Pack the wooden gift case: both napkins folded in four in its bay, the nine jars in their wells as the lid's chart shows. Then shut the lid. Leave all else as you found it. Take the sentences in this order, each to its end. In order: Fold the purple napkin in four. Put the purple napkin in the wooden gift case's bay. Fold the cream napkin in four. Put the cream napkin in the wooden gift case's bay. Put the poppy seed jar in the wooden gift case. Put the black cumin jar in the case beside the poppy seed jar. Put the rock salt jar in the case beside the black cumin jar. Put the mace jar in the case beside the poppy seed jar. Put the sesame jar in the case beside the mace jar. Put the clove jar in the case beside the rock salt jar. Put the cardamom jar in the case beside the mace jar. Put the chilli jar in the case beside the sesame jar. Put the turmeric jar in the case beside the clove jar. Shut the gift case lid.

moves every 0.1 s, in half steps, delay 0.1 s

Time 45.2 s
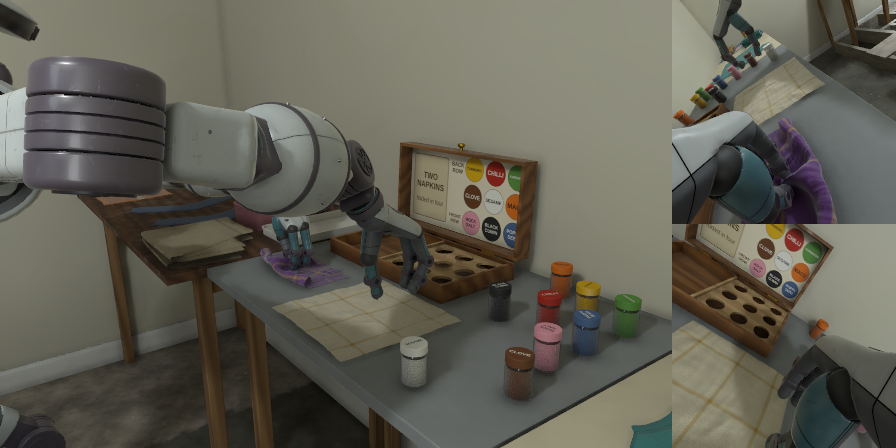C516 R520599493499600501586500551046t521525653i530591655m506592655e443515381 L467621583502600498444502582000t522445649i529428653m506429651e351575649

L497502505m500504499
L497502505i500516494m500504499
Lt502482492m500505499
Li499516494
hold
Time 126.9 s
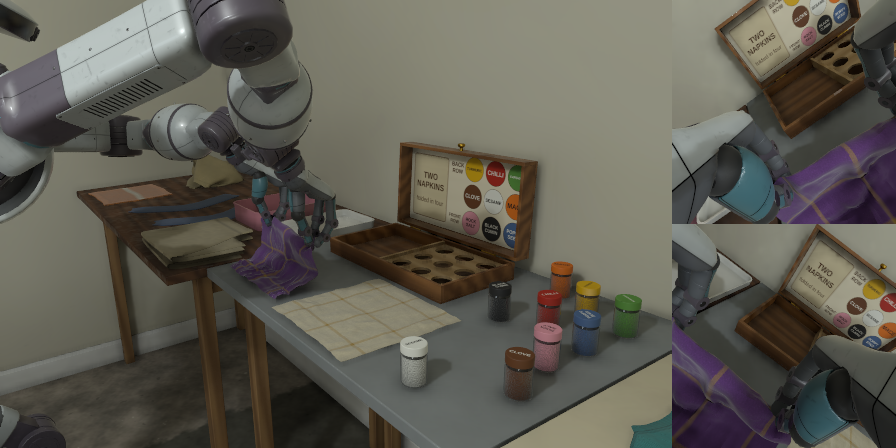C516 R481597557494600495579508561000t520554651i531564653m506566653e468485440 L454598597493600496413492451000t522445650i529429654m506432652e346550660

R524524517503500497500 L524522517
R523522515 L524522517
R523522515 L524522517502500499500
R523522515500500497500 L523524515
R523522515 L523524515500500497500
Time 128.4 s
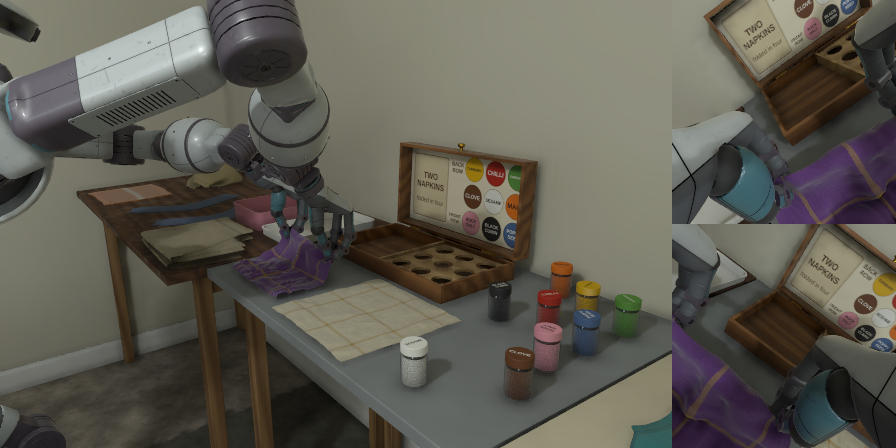C516 R491607563496600497579505561000t520554651i531564653m506566653e472492449 L464608604495600497413495451000t522445650i529429654m506432652e348555658

R512502508512500483500 L512500508511500481500e488502504
R515504509516500479500 L513502510512500477500
R513502507516500479500 L513500510514500476500
R513502507516500479500 L512504508514498476500
R511502507516500479500 L511502507512500477500
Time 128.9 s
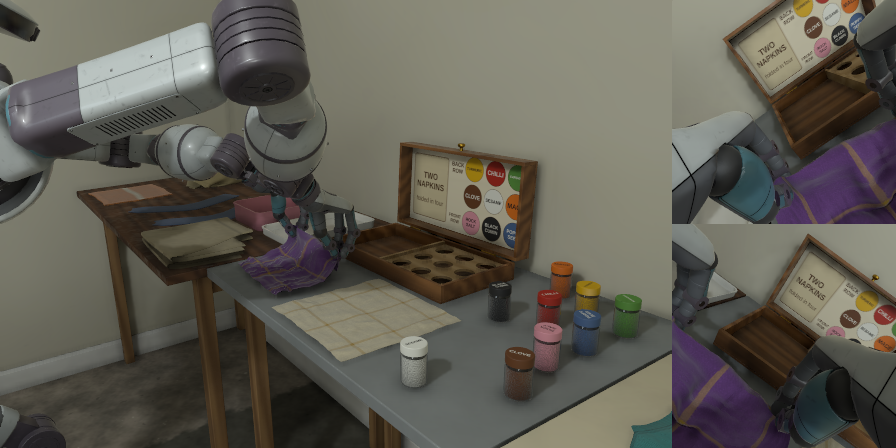C516 R495607566511599508578486561000t520554651i531564653m506566653e473498445 L468608606512599507414514451000t522445650i529429654m506433652e345557659

R509504505516500479500 L509506508512500477500
R507506505516500479500 L506506508514500476500e486518501
R505508503516498479500t505524489i498485493 L505506503514500476500
R504506502518498478500 L504504502514500479500
R503506500518500478500 L501506502514500479500
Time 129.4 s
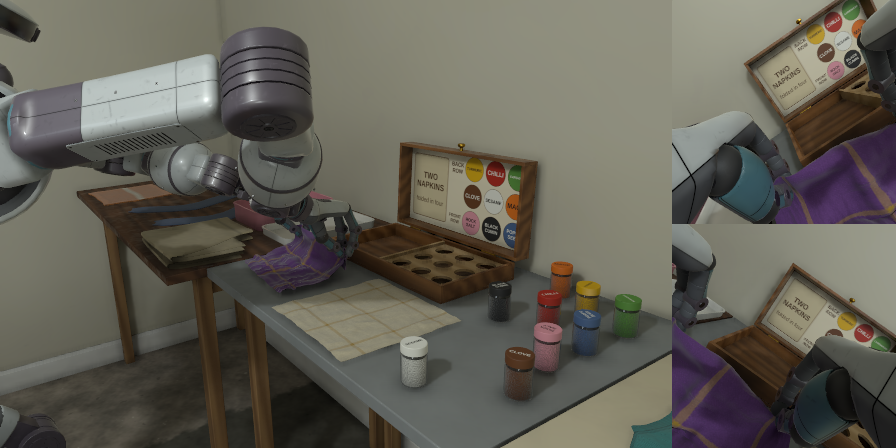C516 R498608568531592524572461557000t520554651i531563653m506566653e475512439 L471609608534592519420539454000t522445650i529429654m506433652e341564659

R500508500516500479500 L498506501512500477500
R498510501511500486500 L498510501509500482500
R499512498507500492500 L498514501505500491500
R499514498505500493500 L500514500503500495500e497508497
R499518498503500495500 L499518498503500495500e497510497
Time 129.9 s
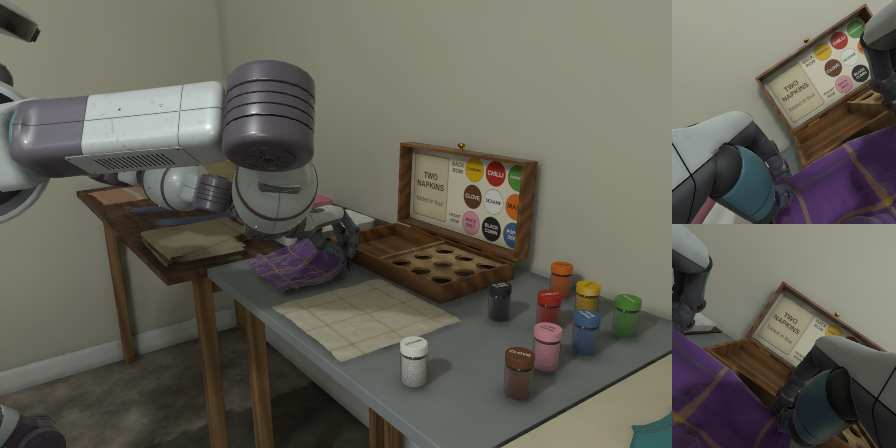C516 R498610568542585532567447552000t520554651i531563653m506566653e476520438 L471611609545585526426552458000t522445650i529429654m506433652e338569658

R500518500503500495500 L499518498503500495500e497512497
R500516500 L500518500503500495500
R499514498500500503500 L500512500498500501500
R499510498495500509500 L497510500495500509500
R497508497490500513500 L496506498493500513500
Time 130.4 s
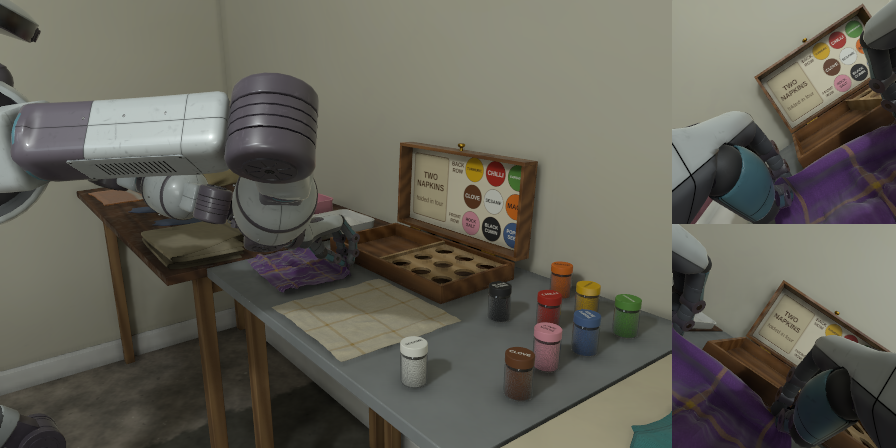C516 R498614568541585532567448552000t520554651i531563653m506566653e476522439 L471615608545585526426552458000t522445650i529429654m506433652e338571657

R493506495487500513500 L493506495491500515500
R491508495489500514500 L492506493491500515500
R489506493490500513500 L489506493491500515500e507482502
R487506493490500513500 L488506492491500515500
R487502493490500513500 L488504492491500515500
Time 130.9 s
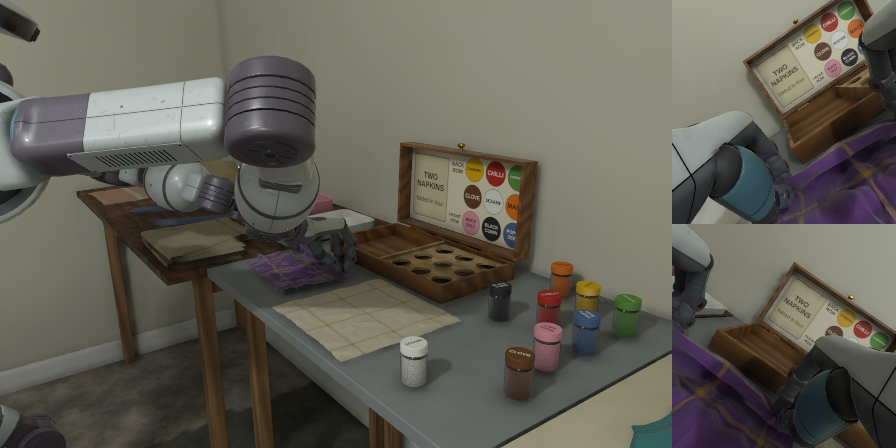C516 R496616566532592525572460556000t520554651i531563653m506566653e476518440 L469616607535592520420540455000t522445650i529429654m506433652e339569658

R491502495 L492502493
L496500498
hold
hold
hold
R507502505497500503500 L507500505498500504500
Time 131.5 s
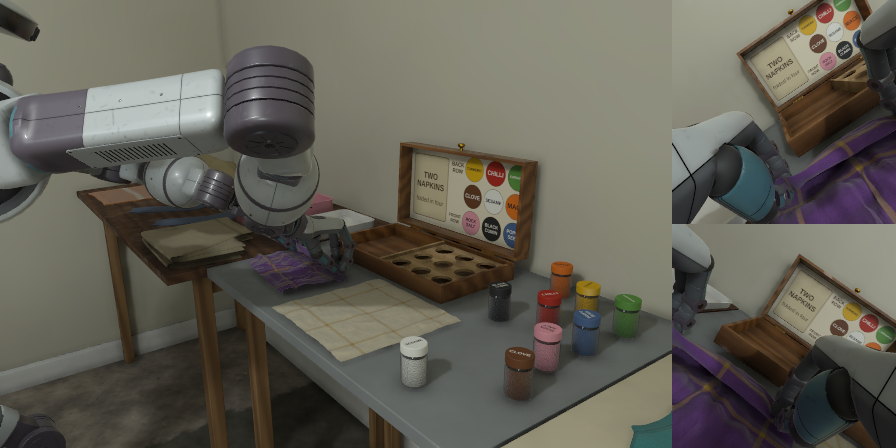C516 R494616565527594521574466558000t520554651i531563653m506566653e475515440 L467617606530594517419535454000t522445650i529429654m506433652e339567658

R513502510494500505500 L515502509495500507500
R517502512495500507500 L520502512495500507500
R517504512495500507500 L519502511495500507500
R517504512495500507500 L518500509496500508500
R517500512497500505500 L515500509497500505500t503479491
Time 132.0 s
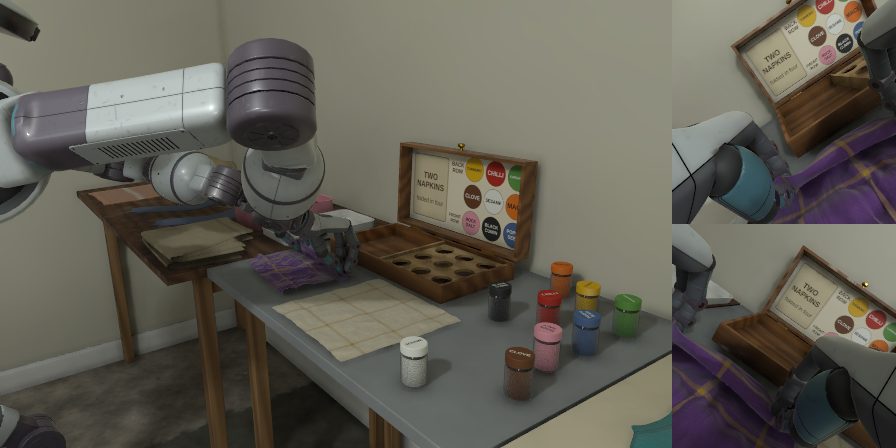C516 R497617568523596517575472559000t520554651i531563653m506566653e476512445 L471618608525596514417528452000t522445650i529429654m506433652e342565657

R511500507498500504500t504516493i498490495m500495498 L509502508498500504500t502486495i500515495m500503499
Rt502502499i499500499m500501500 Lt500499500i500506498m500499501e504492502
Rt501492501i499507501m500505501 Lt500509503i500501500m500497502
Rt501491502i500508501m500506501 Lt500510503i501500500m500496502
Rt502491502i499506501m500504501 Lt500510502i500499500m500497501
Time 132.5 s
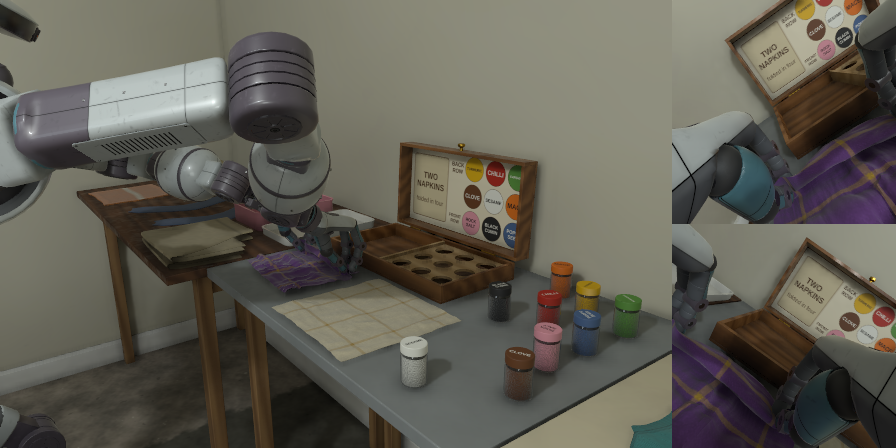C516 R499617569520597516576474559000t520550652i530567654m506569654e476511446 L472618609522597513416525452000t522450652i530430654m506430654e343564657

Ri500503501 Lt500504500
Rt500496500i500503500m500503500 Lt500504500i500497500m500497500
Lt500502500i500497500
Ri500502500
Rt500498500i500502500m500502500
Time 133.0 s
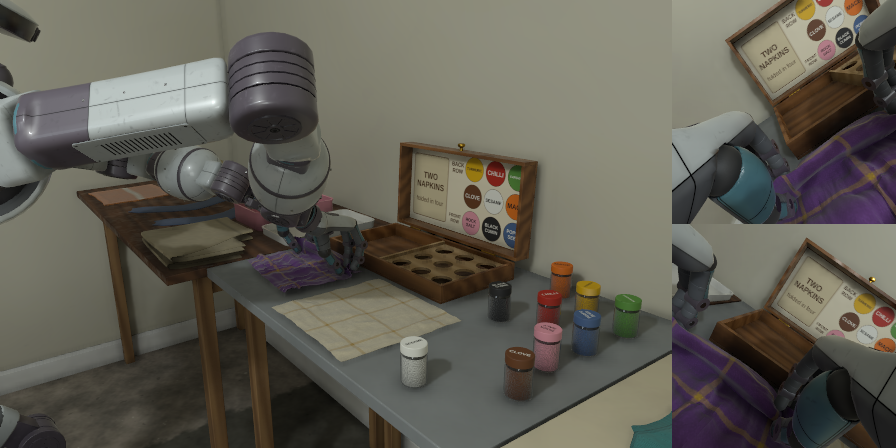C516 R499617569520597516576474559011t521542653i530573654m506574654e476511446 L472618609522597513416526452011t521458653i530427654m506426655e343564657

Rt500497500i500504500m500503500 Lt500504500i500497500m500497500
Li500497500
hold
Lt500501500
hold
Rt500498500i500502500m500502500 Li500499500m500499500
Rt500497500i500503500m500503500 Lt500503500i500497500m500496500
Li500497500
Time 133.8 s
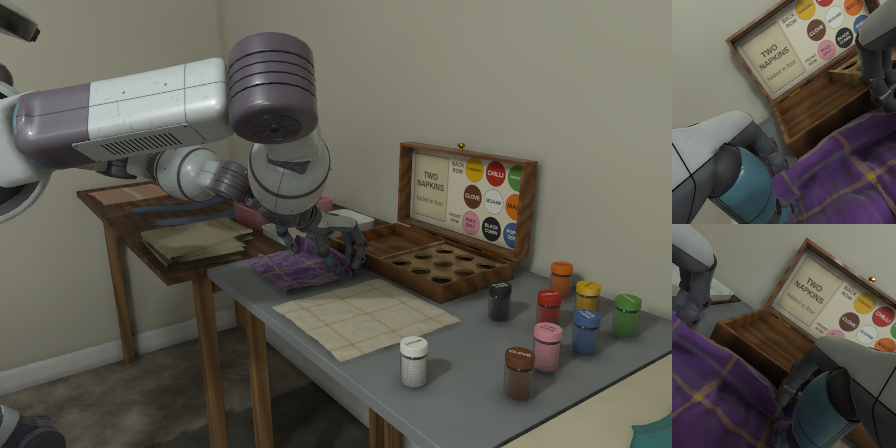C516 R499617569520597516576474559019t521538653i530578654m506578654e476511446 L472618609522597513416526452019t521462653i530423654m506423655e343564657

hold
R500498500t500498500i500502500m500502500 L500498500
R500484500497500503500t500498500m500502500 L500486500498500501500t500502500i500497500m500498500
R497472500495498504500m500502500 L500472500497500505500t500501500i500499500m500499500
R496464501495496507500t500497500i500503500m500503500 L499464498496502508500t500504500i500496500m500497500
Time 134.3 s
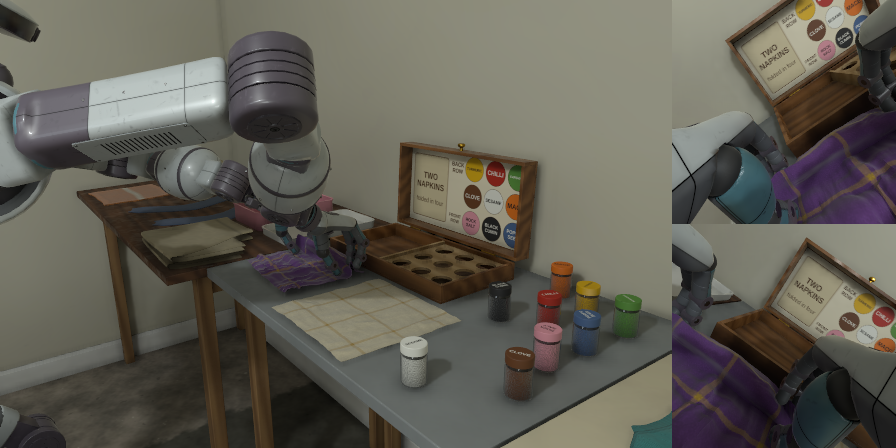C516 R499615569519597515576476560027t521534653i530582654m506582654e475508446 L472616609521597512416525452027t521465653i530418654m506418655e344563658

R494466499495496507500i500502500m500502500 L495466497496502508500t500501500i500499500m500499500
R496466498495498507500t501496500i500504500m500504500 L493468495495502507500t500504500i500496500m500496500e504474505
R492470496495496507500t501498500i500502500m500502500 L493470495495502507500t500501500i500499500m500499500e504472505
R489472496492494509500t500496500i500504500m500504500 L492472491495504509500t501504500i500496500m500496500
R485472494490492510500t500498500i500502500m500502500 L490472488494504512500t501501500i500499500m500499500
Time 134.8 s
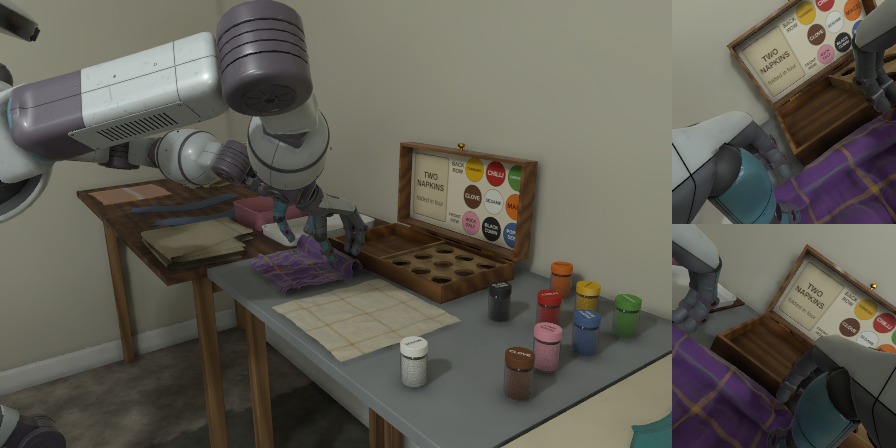C516 R497607568514598512576482563035t521530653i530586654m506586654e474501445 L471608608516598508414518452033t521469653i530415655m505415655e345557659

R478472495489492512500t500495500i500504500m500504500 L485472481494504515500t500504500i500496500m500496500
R471474493489490512500t500498500i500502500m500502500 L481476477493504516500t500501500i500499500m500499500
R466478489489490512500t500495500i500504500m500504500 L479476471491506515500t500504500i500496500m500496500
R463480489489492512500i500503500m500503500 L479478471493506513500t500506500i500495500m500495500
R475488492492496509500 L484488480t500505500
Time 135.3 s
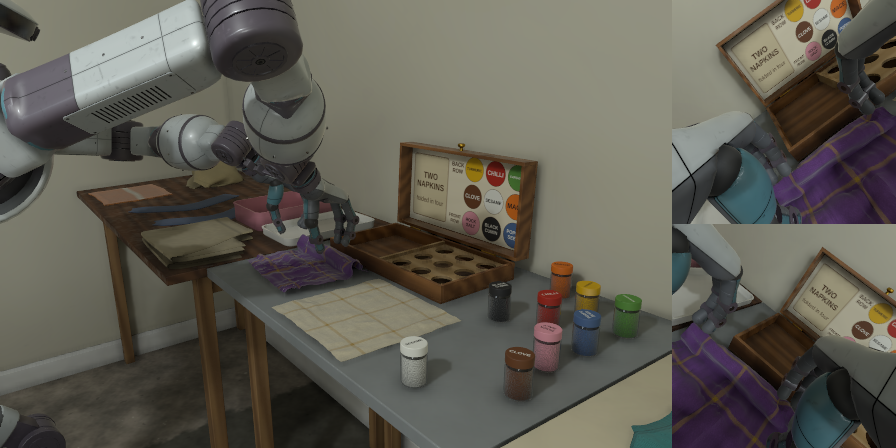C516 R489601565503600502571496571046t521525653i530591654m506591654e469486447 L465601602503600501410503456042t521473653i530410655m505410655e347552659

R490494498 L494496492498500504500
hold
hold
R501500502
hold
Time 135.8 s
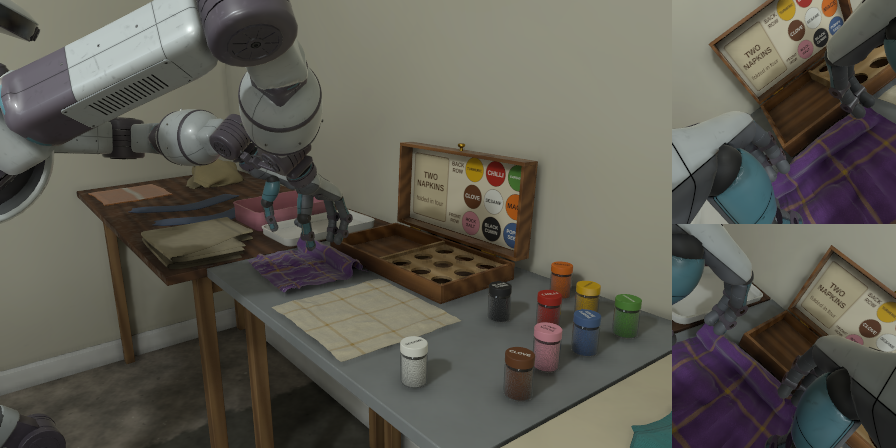C516 R487599565500600500570500571049t521523653i530592654m505593654e469485447 L464600600500600500410500456049t521477653i530407655m505407655e348551659

hold
hold
hold
R501520504502504499500t500501500i500499500m500499500 L507520502500502500500t500499500i500501500m500501500e498504501
R502538506502510499500t500502500m500498500 L511538504500504497500t500498500i500502500m500503500e499512498
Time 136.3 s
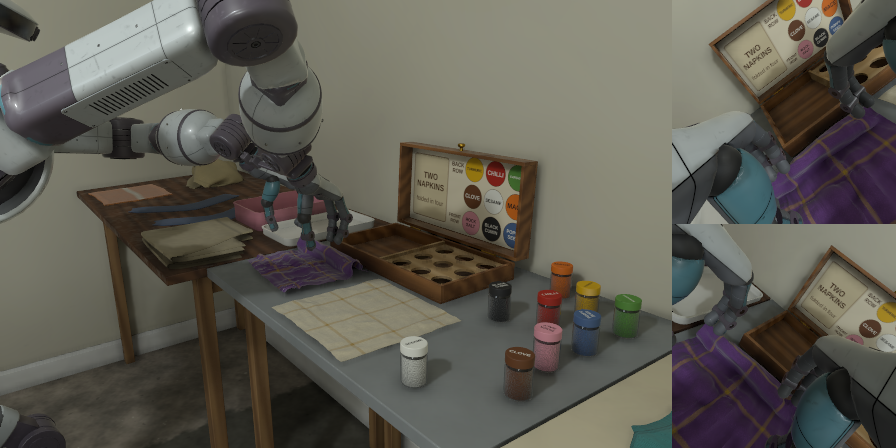C516 R487600565500600500571500571049t521523653i530592654m505593654e469486448 L464601600500600500410500457049t521477653i530407655m505407655e348551659

R502548506502514499500t500503500m500499500 L511548504500504497500t500496500i500501500m500502500
R502540506500516497500t501507500i499497500m500499500 L511542504500504497500t501493499i500503499m500502499
R500536503502514496500t500502500i500498500m500498500 L510538502500506497500t500499500i500503500m500502500
R501532502503512497500t500503500i500498500 L507532502t500498500m500503500
R501528502502508499500t500507498i500495499m500496499e511534504 L504528502502502499500t500502500i500499500m500501500
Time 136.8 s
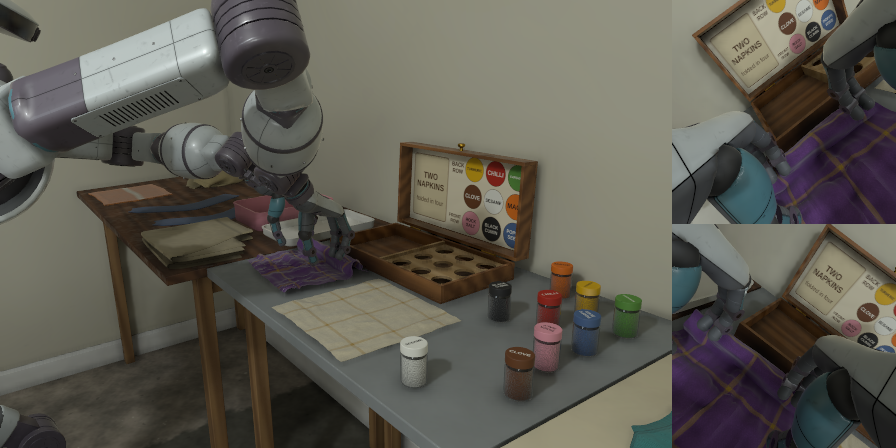C516 R488610566502600501578498562041t522528653i530590654m506590654e472493452 L467611601502600500408502460041t522472653i530411654m505410655e347556658

R504526502500504500500t500499500i500499500m500499500e510532502 L504526502502502499500i500501500
R504524502e507524499 L504522502
R504520502e505518503 L504520502i500501500
R501518502 L503516503
R501512502 L503512503
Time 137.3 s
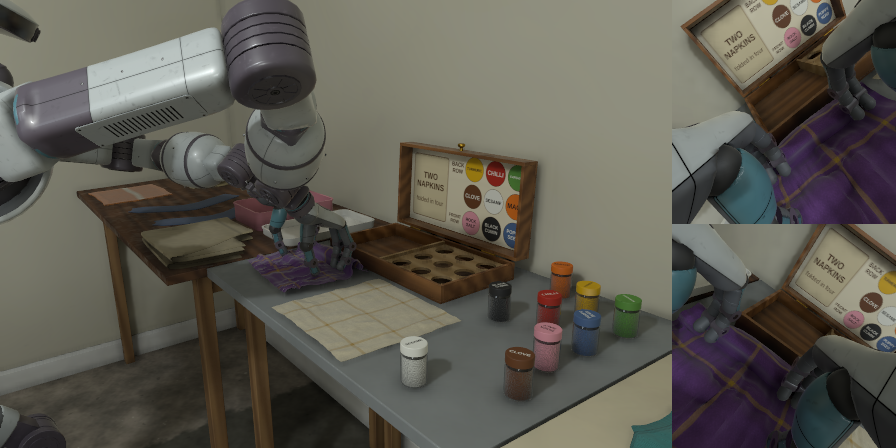C516 R489617567502600501580498560040t521528653i530588654m506588654e475500453 L468617602502600501408502461041t522473653i530411654m505411654e347560657

R501508502
hold
R500500500
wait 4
R499500498
hold
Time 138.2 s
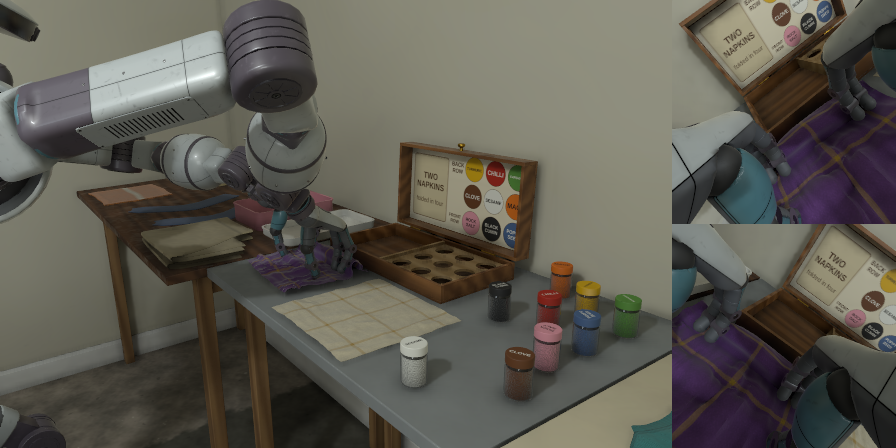C516 R489618567502600502580497560040t521528653i530588654m506588654e475501454 L468619602502600501408503461041t522473653i530411654m505411654e347560657

hold
hold
R503506500 L500506500
R503510500 L503510500
R500512500 L503512500
R500510500 L501510502
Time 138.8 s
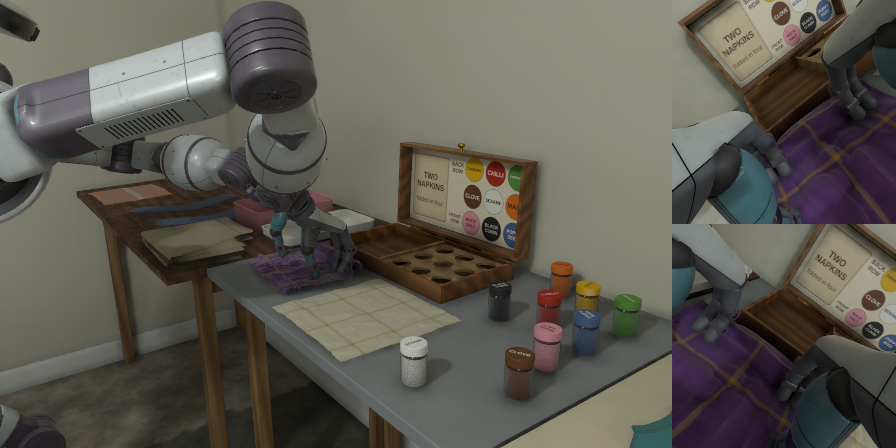C516 R489619567502600502580497560040t521527653i530588654m506588654e475502454 L468620602502600501408502461042t522473653i530411654m505411654e347561657

R500510500
R500510500i500499500m500499500 Lt500499500i500501500m500502500
R499510498t501501500 L500508500t500499500m500501500
Rt501509499i500494499m500497499 Lt500490499i500506499m500503499
R497510497t502518496i500488497m500494498 L497508500t501480496i500512497m501506498e497498503
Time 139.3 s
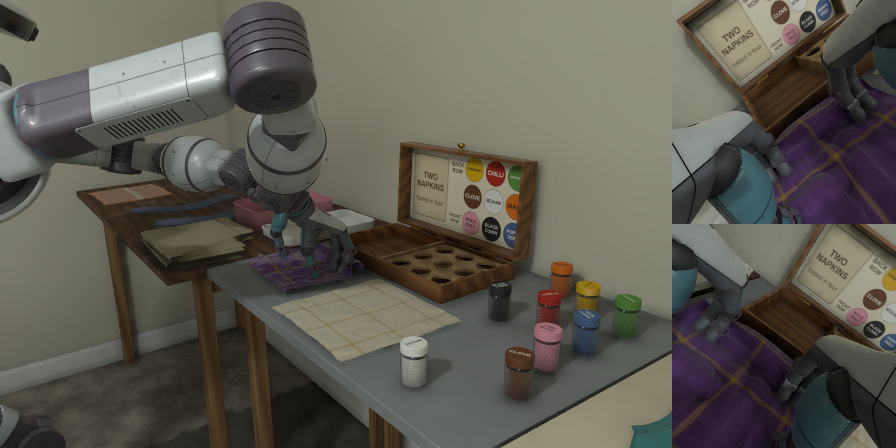C516 R488619567502600501580498560038t521529652i530587654m506588654e475502454 L468620602502600501408502461039t521472653i530412654m505412654e347561657

R497508497t503527493i500484496m501491498 L497508500t503472492i500517495m501510497e497496503
R499508498t503523493i500486496m501491498 L497506500t503477493i500514496m500509498
R499504498i499491498m500493499 L496502498t501488497m500507499
R495502497t500504500m500495500 Lt500497500i500504500m500504500
R495500497t500500502i500497501 L496500498t500498500m500503500
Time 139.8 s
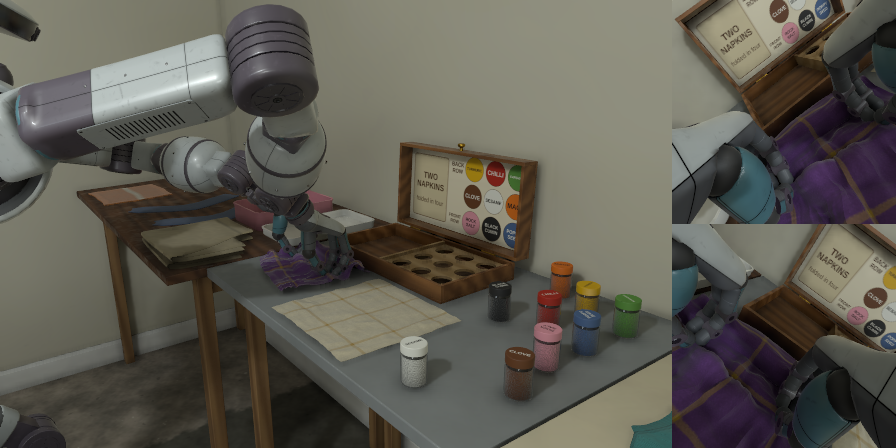C516 R488620566502600501580498560000t524555646i529570650m506576651e475502453 L467621601502600501408502461000t524445647i530429650m506424651e346561657

R497500497t500499502m500498501 L496500498t500500501i499503501m500503501
R497502497t500498502m500498501 L497500500t499502502m500502501
Rt498484505i500509503m500504502 L497500500t499503502i500501501
R496504498t498487505i500508503m500503502 L496502498t499503502m500501501
R495504497t499489504i500506503 L496502498t500503502i500499501
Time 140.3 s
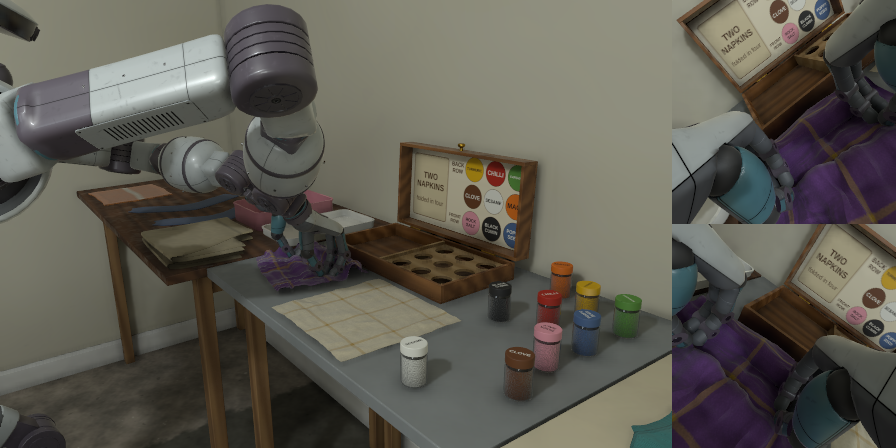C516 R487620566502600502580497560001t523550650i530570652m506574653e475502453 L466621601502600501408503461000t522448649i529431652m506427652e346561657

R496506495t499494503 L496502498t500501501i500500501
R496508495t499496501i500501500 Lt500499500i500502500m500502500
Rt500504499i500496498m500497499 L497504500t500497499i500503499
R496508495t501510497i500491497m500495498 L496502498t501494498i500505498m500503499
R496506495t502517494i500487496m500493497 L496502498t501492497i500506498m500504499
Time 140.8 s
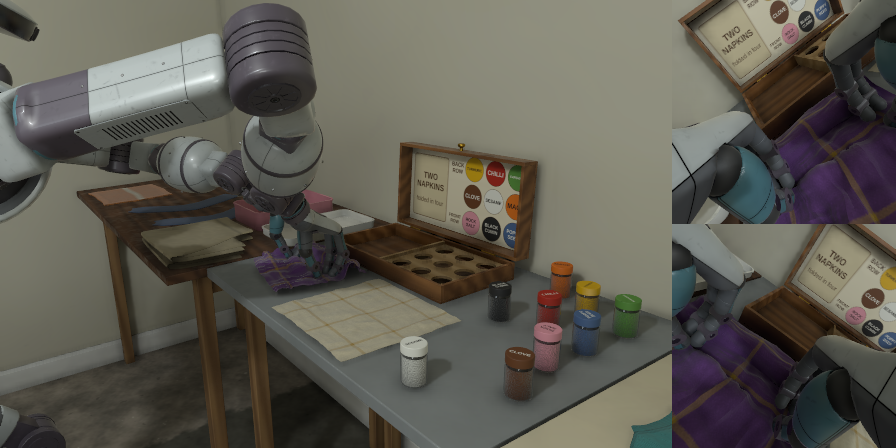C516 R486619565502600502580497560006t522548652i530573653m506575654e475502452 L465621600503600501408503461000t522448650i530432652m506429653e345561657

R497504497t502522491i500486495m500493497 L496500498t501487495i500509497m500505498
R497500500t502518492i499489495m500495498 Lt502485494i500511496m500505498
R496500498i499488495m500497499 L497500500t502483493i499512495m500505498
R496500498t503516493i499487495m500497500 L497500500t503483493i499514494m500505498
Rt500491504i501503502m500504503 L497500500m500505498
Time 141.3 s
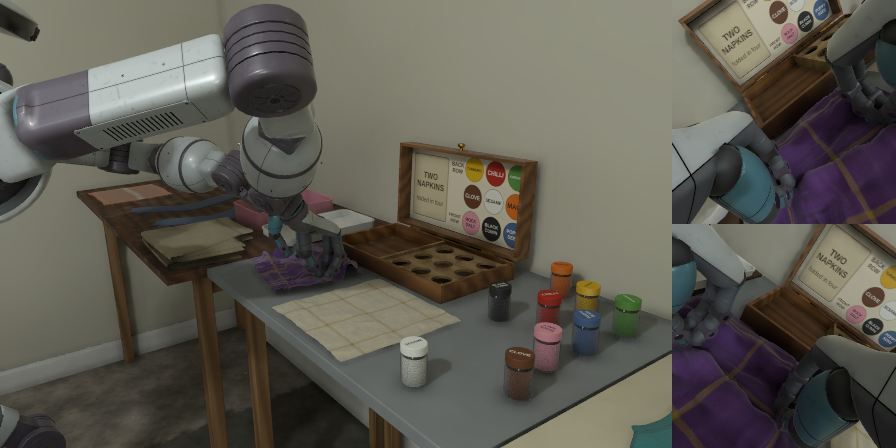C516 R485620564502600502580497560000t521557649i529569652m506567651e475502451 L464620600502600501408503461000t522445649i530433653m506433652e345561658

Rt500493504i500501502m500501503
Rt500495504i500500502m500500503 Lt503483493i499515494m501504499
Rt500500502i500498501m500497501
Rt500502501i500496500m500495500 Li499516494m500504499
Rt501503501i500494500m500495500 Lt504482492m500504498
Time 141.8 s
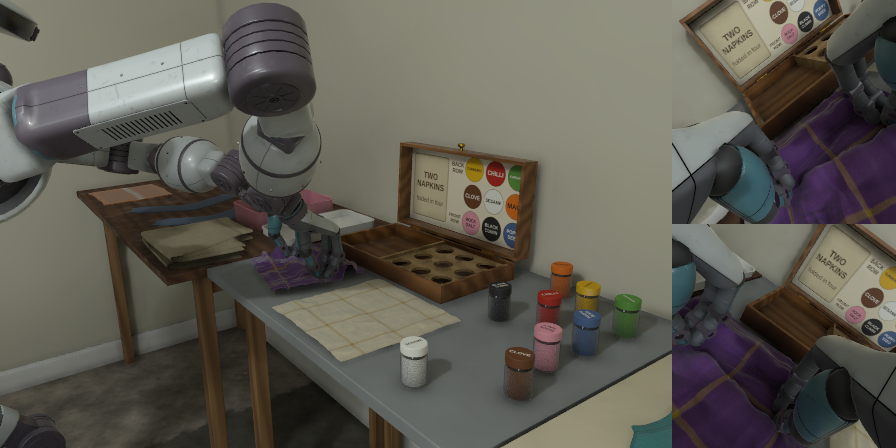C516 R485619564502600502580497560000t521553653i530569655m506567655e475502451 L464620600502600501408503461000t521444649i529432653m507436652e344561658

Rt501503500i500494500m500495500 L500502500i500517493m500504498
Ri500492499m500495500 Lt504481492m500505498
Rt502513495i499488495m500494497
R500500500t503525490i499481492m500492495 L500496500
R500494500t504533485i499477490m501490494 L500490500t504481491i499517493
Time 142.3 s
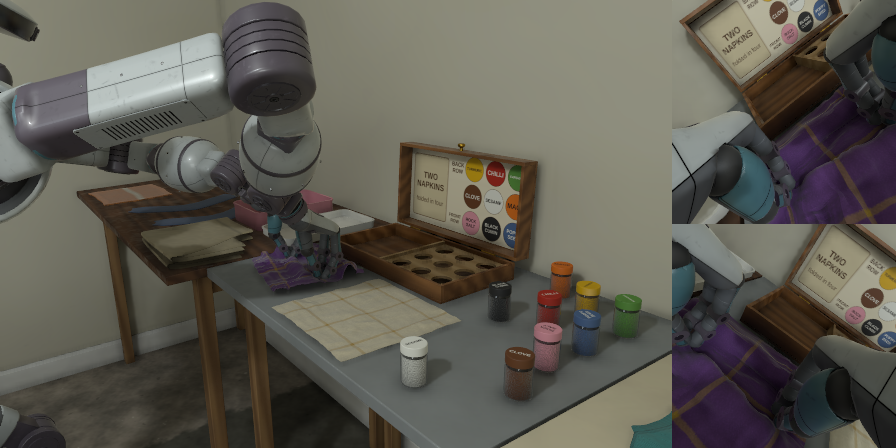C516 R485619564502600502580497560000t521553654i530565655m506562655e475502451 L464620600502600501408503461000t521444650i530433653m506437652e344561658

R500486500 L501484502t504481491m501504498
R500484500 L500484500
R500484500 L500484500i500518492
R500484500 L500484500
R500484500 L500484500
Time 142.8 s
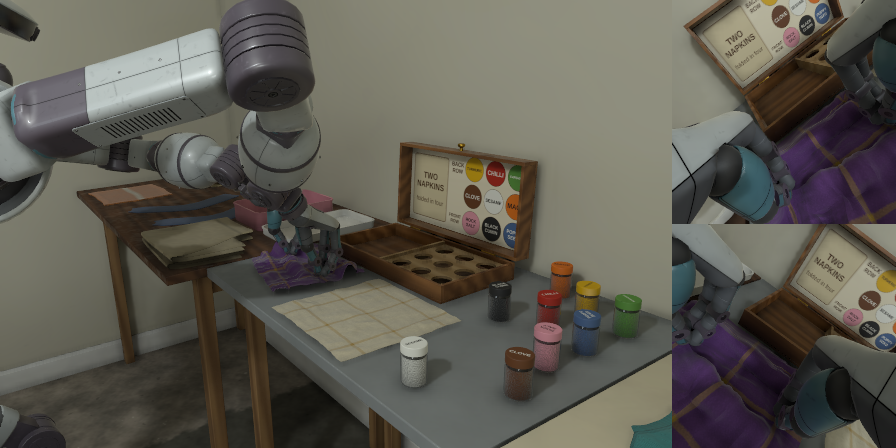C516 R485615564502600502580497560000t519555653i527566656m506561654e474499450 L464616600502600501408503461000t521443650i530433654m506438651e344559658

R500486500t502497500i503498499m500503500 L500486500e503486503
R500492500t502496500i503499500 L500492500t503481491
Rm499503501 L500496500
Rt501502498i501497498m499501500
Rt501502499i500498499
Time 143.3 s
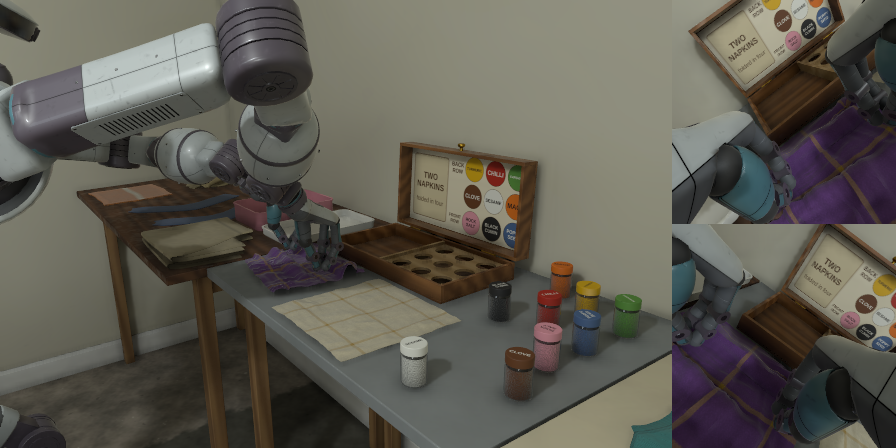C516 R485613564502600502580497560000t520551653i530566656m506564654e474498449 L464614600502600501408503461000t521443650i531433654m506438651e345557659

hold
Rt501503499i500498499m501500500 Li499517493
R500498500t501501499i500499499m501501500 L501498502t502489495i499512495m499500500
R500496500t501499500i500501499m500502500 L501496502t500502500i499502499m499495502
R498496501498500501500t501493500i500506500m500506500 L501496502498500501500t499515502i499492501m499488503
R498496501t501496501i500503501m500504501 L501498502t499512503i500495502m499491503
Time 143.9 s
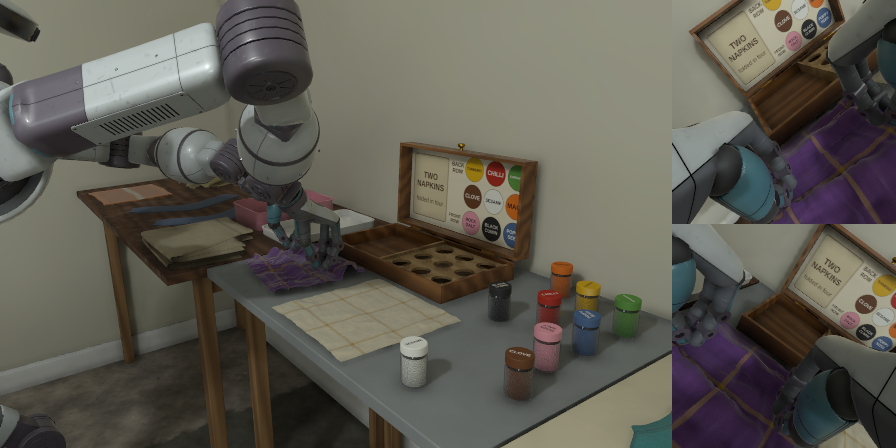C516 R485613564502600501580498560000t521550652i530566654m506565654e474498450 L464613600502600501408502461000t521446650i531432654m505435653e345557659

Rt500494501i500505501m500506501 L501498502t500512502i500493501m500492501
R500498503498500501500t500498501i499502500m500503500 L500498503500500503500t500506501
Rt500495500i499505499m500505500 L500498503t500507500i499494499m501494500
Rt500499500i500500499m500501500 Lt500502500i499498500m500498500
Rt500497500i500503500m500503500 L501500502t500504500i500496500m500496500
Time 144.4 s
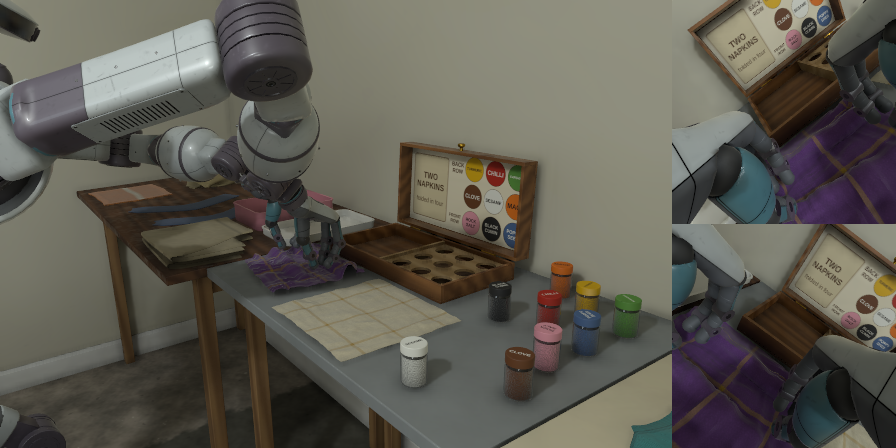C516 R484612564501600500580499560010t521543653i530573654m506573655e473497450 L464613601501600500408501461018t520461652i530423655m506423654e345557659

R498500501500500503500t500499500i500501500m500501500 L501500502498500501500
Rt500495500i500505500m500505500 L501500502t501505501i500495500m500494500
R498500501t500493500i500507500m500507500 Lt501505501i499495500m500494500
Rt500490500i500510500m500509500
Li500498500
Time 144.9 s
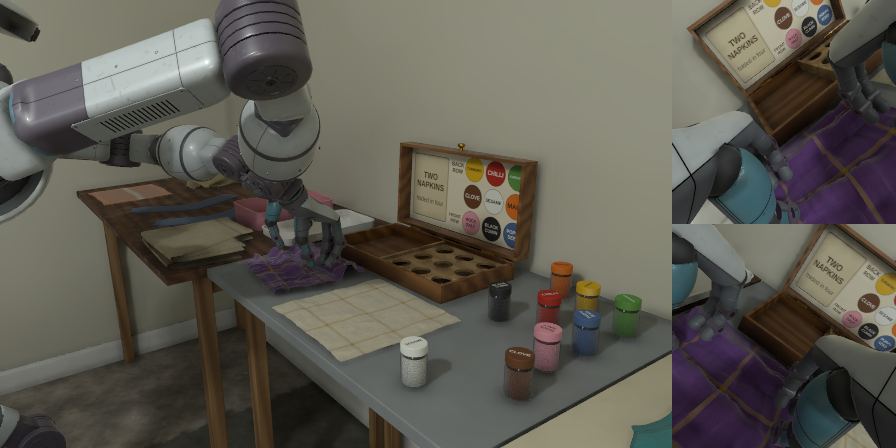C516 R484612565500600500580500560022t521537653i530579654m506580655e473496451 L464613601500600499408500461030t521467653i530417655m505416654e345557659

Lt500501500
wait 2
Ri500501500m500501500 Lt500502500i500499500m500499500
R498502501t501497500i500503500m500503500 L500502503t500503500i500497500m500497500
Rt501499500i500501500m500501500 Lt500501500i500499500m501499500
R498502501t500496500i500503500m500504500 L500502503t500504500i500496500m501497500
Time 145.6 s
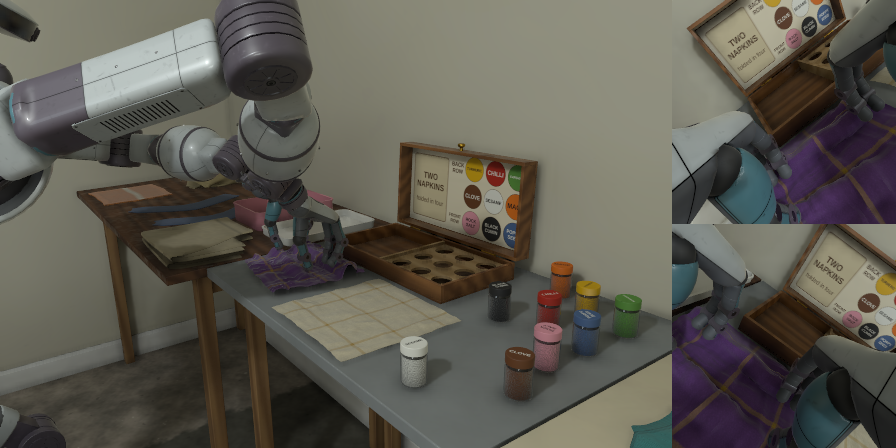C516 R484612565500600500580500560036t521530653i530587654m506586655e473497451 L464613601500600500408500461036t521470653i530414655m505413654e345557659

R498502501t500499500i500501500m500502500 L501504502t500501500i500499500m500499500
R498504501t500495500i500504500m500505500 Lt500504500i500496500m500496500
R498506501t500499500i500501500m500501500 L500504500t500501500i500499500m500499500
Rt500496500i500504500m500504500 L500504500t500504500i500496500m500496500
R500506500t500499500i500501500m500501500 L500506500t500501500i500499500m500499500
